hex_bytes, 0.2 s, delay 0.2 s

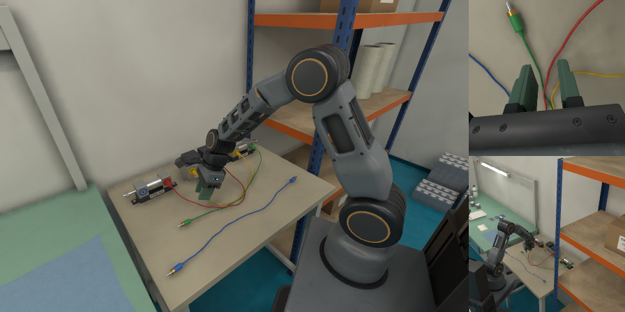R -105 506 583, -34 93 -15, -38 1 92, 28. Base. Camera 1383, 0 53 85, 100 1 0

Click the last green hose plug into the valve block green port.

8AE79486C83F801769B2C800800800
